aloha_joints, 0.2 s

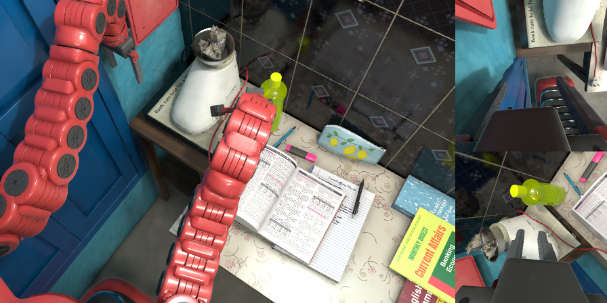R joints 46 24 -34 14 -9 -33 68, 776 -115 352, 57 28 -77, -65 -42 -63, 21. L joints -32 36 24 5 -14 -40 -21, 676 224 330, 0 0 -100, 0 -100 0, 80. Torso joints 684. Camera 255 -371 1250, 36 23 -90, 55 -83 1
[-0.563, 0.621, 0.417, 0.079, -0.248, -0.691, -0.371, 1.00, 0.800, 0.415, -0.585, 0.251, -0.162, -0.582, 1.180, 0.26, 0.684]

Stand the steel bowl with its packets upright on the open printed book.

[-0.563, 0.621, 0.417, 0.079, -0.248, -0.691, -0.371, 1.00, 0.682, 0.402, -0.546, 0.262, -0.196, -0.557, 0.997, 0.26, 0.684]
